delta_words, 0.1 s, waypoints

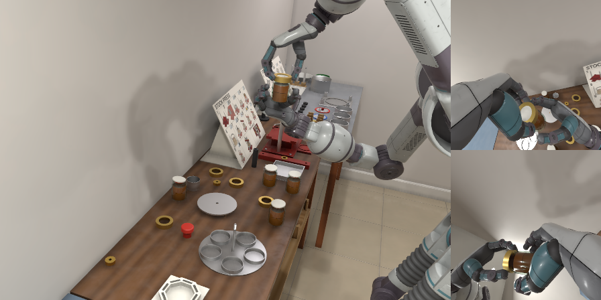R 207 418 1319, 7 -71 -70, -100 0 -9, 75, tips 22 10 154, 33 105 154, 9 106 155. L 206 357 1313, 0 100 -1, 100 0 4, 49, tips 21 -22 153, 33 -91 155, 9 -92 154. Base. Camera 862, 3 43 90, 100 -7 0

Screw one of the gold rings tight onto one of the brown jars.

R near 1 tipaway 1 open 1t500500500i501499500m500500499 L right 1 tipaway 0 close 15t503464491i498518496m501517495 B500500500
